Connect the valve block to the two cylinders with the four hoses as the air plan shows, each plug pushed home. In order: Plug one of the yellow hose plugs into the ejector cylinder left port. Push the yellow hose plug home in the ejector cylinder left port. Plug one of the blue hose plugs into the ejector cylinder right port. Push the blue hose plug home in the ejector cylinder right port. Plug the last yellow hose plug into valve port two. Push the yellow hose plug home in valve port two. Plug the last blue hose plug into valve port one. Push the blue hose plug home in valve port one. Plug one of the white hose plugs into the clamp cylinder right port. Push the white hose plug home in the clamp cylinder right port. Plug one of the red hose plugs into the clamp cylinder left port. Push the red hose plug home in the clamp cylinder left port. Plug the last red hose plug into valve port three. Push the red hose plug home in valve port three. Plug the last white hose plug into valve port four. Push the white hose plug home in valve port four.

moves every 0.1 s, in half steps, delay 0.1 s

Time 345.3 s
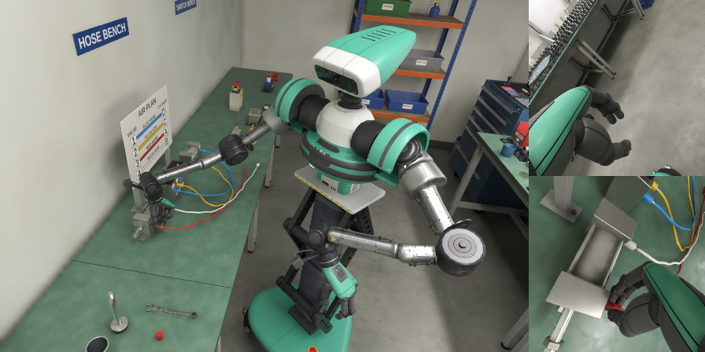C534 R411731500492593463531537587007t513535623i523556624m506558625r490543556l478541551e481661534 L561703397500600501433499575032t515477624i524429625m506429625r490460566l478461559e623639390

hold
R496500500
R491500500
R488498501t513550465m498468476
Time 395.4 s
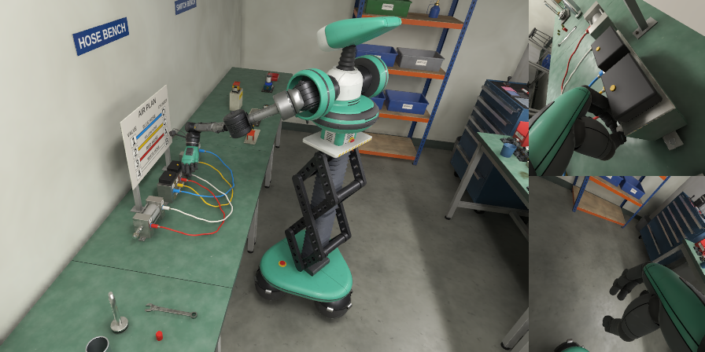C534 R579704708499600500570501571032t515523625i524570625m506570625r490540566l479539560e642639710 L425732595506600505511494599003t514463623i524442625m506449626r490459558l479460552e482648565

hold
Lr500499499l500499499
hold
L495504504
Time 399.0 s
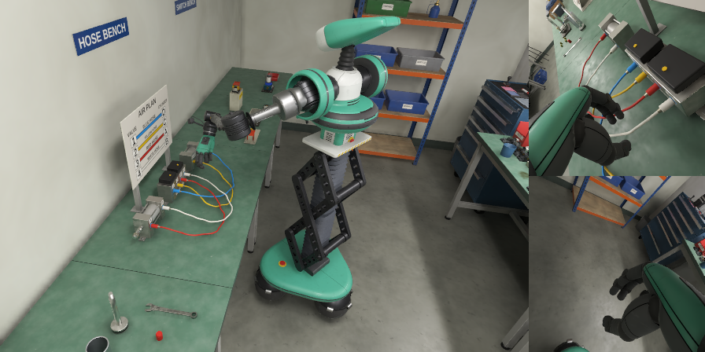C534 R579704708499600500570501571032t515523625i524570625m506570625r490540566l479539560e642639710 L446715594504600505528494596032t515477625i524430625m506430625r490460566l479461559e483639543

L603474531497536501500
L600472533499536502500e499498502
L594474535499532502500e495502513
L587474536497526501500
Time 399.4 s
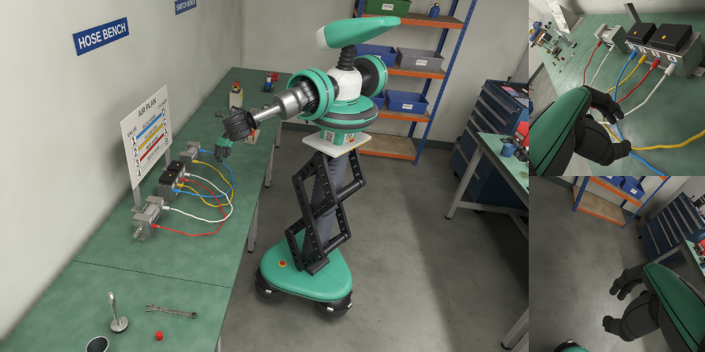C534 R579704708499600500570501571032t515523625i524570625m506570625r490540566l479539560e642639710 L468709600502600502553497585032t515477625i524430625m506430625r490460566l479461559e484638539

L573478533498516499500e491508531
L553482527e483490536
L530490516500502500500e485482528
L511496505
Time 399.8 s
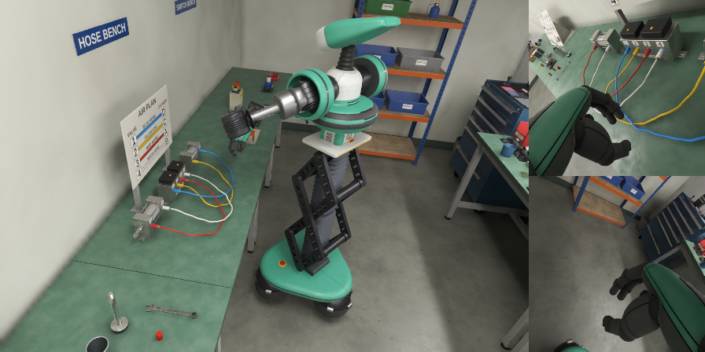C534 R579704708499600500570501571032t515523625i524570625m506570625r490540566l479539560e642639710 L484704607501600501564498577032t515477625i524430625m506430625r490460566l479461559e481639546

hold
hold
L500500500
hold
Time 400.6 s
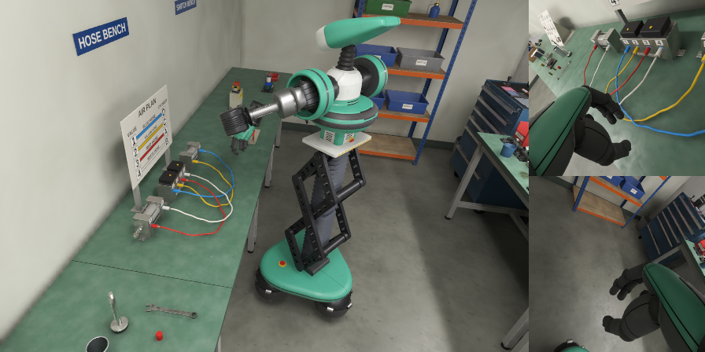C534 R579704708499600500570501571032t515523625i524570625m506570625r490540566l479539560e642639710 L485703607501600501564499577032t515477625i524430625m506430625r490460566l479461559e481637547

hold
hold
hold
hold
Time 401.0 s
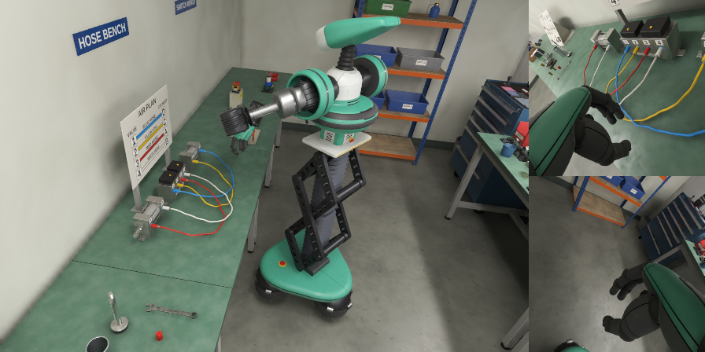C534 R579704708499600500570501571032t515523625i524570625m506570625r490540566l479539560e642639710 L485703607501600501564499577032t515477625i524430625m506430625r490460566l479461559e481637547

done
